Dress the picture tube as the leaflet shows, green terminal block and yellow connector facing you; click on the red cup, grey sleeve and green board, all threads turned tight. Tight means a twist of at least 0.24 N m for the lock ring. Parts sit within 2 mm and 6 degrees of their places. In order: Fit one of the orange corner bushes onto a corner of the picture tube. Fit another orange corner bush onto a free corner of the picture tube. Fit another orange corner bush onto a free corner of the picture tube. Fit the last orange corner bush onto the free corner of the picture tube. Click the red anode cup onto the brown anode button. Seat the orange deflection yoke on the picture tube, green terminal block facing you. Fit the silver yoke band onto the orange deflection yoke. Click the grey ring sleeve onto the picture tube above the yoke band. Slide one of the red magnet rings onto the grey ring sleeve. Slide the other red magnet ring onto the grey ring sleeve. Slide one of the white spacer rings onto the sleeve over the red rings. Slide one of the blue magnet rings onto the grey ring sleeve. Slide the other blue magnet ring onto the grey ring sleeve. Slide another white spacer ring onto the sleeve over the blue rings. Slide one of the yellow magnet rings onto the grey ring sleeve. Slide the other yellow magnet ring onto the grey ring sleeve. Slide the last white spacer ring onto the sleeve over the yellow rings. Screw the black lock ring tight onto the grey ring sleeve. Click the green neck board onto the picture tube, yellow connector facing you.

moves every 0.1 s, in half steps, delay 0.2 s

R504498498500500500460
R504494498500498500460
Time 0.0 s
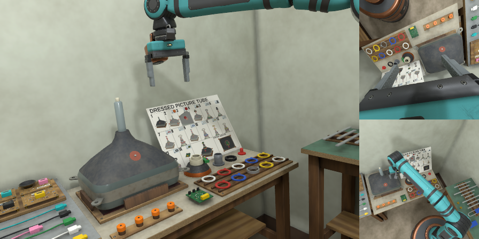C511 R494514466500600500411500454110

R503492496500494500460
R500500491499486503460
R499520485499476503476
R497542479499466503500
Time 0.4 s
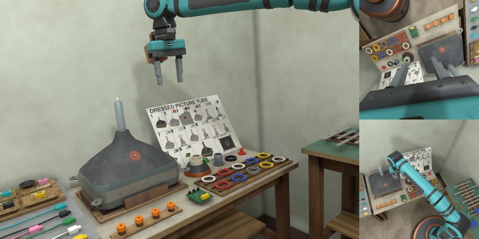C511 R493513466500600500413500451039

R496560475499458503500
R495570471499454503500
R494574469497454504500
R494576469497454504500
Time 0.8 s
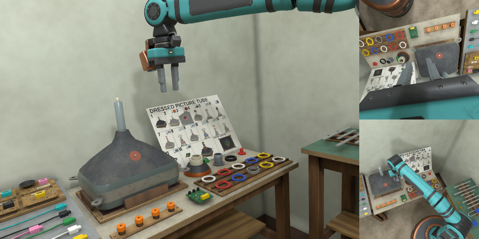C511 R492524461499600499428498431036

R495576471498454505500
R495576471500454504500
R494574469500452504500
R494574469500452504500
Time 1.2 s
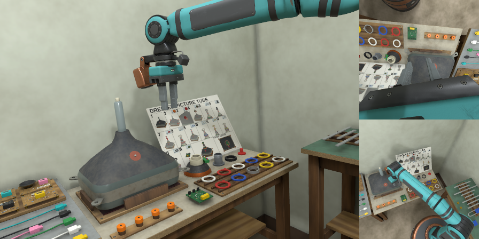C511 R491536457497600498446497416036

R494576469500452504500
R495576471500454504500
R495576471500454504500
R493576470498454505500
